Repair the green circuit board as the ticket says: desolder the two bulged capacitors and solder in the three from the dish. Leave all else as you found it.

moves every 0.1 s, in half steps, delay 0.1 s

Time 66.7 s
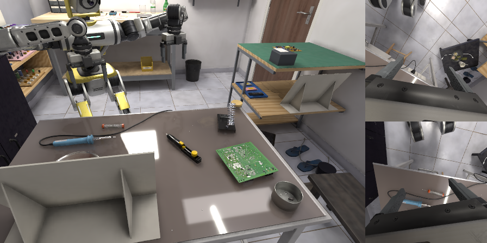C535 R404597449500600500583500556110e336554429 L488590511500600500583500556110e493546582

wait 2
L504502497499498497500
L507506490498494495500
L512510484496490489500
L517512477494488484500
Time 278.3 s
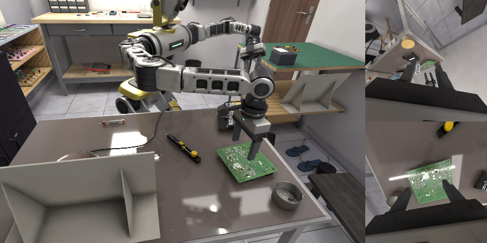C535 R549612372500600500469500595080e476561388 L583594487496571429576457452049e569562594

R499500497 B500500513
R497500496 L499500497500502500500
hold
hold
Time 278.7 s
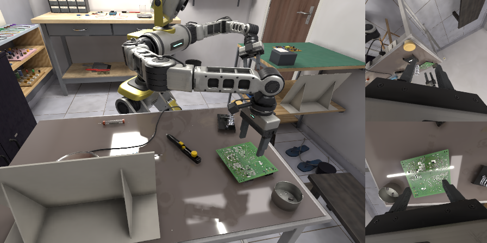C535 R553612375500600500465500594080e483561389 L583594491498571429578457454049e564562599

hold
R502530505
R501560512
R501568512
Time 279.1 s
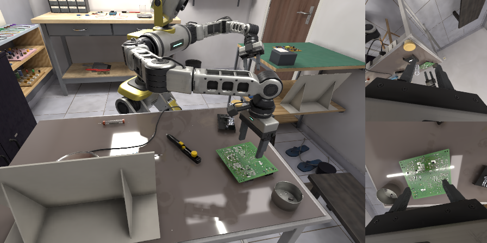C535 R554617376500600500465500594080e483562388 L583594491498571429578457454049e564562599

R502558510
R501542507
R501528503
R500520500
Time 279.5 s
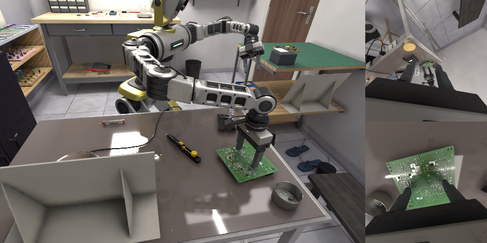C535 R554628377500600500465500594080e483567388 L583594491498571429578457454049e564562599

R500518500
hold
R496508498500498500500
R487508490500486500500
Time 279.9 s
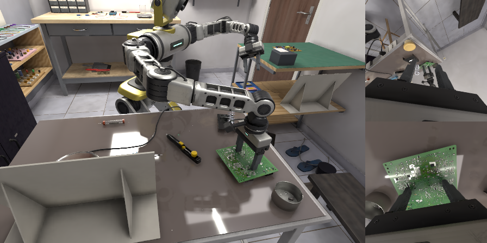C535 R554630377500600500465500594079e483568388 L583594491498571429578456454049e564562599

R475508477500474500500
R469508472500470500500
R469510472499470502500
R469510472499470502500
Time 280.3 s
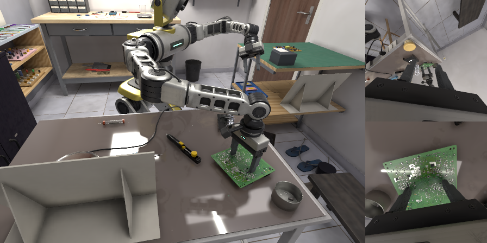C535 R550630374501600500451500587080e479568387 L583594491498571429578457454049e564562599

R469510472499468502500
R467508471499468502500
R468508474500470500500
R467510471500470500500
